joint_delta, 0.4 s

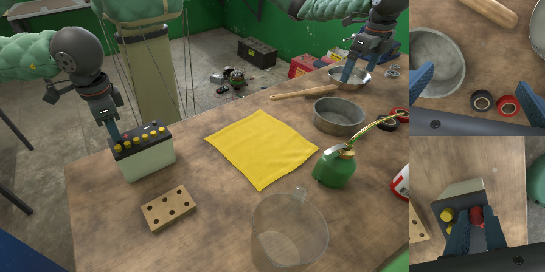R joints 50 57 -58 116 70 -97 -39, 673 -307 1015, 0 0 -100, -100 -3 0, 18. L joints 41 44 -31 95 56 -109 26, 808 419 1021, 0 0 -100, 0 100 0, 110. Torso joints 822. Base. Camera 1150 -291 1396, -64 31 -70, 48 88 -5

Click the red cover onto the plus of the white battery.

R493499497496493509497482 L500500500499500500500500 B500500500
